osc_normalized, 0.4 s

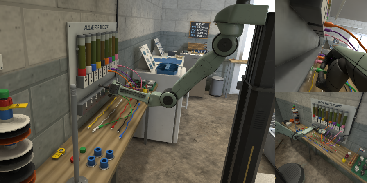R 764 -268 876, 43 -49 -75, -12 -86 49, 0, tips 21 41 128, 25 67 130, 8 54 77, -14 52 68. Camera 252 1183 1400, 20 -93 -31, -97 -23 5

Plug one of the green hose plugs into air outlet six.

[0.062, -0.002, -0.002, 0.004, -0.009, -0.020, 1.00, 0.000, 0.000, 0.000, 0.000, 0.000, 0.000, 0.000, 0.000, 0.000, 0.000, 0.000, 0.000]
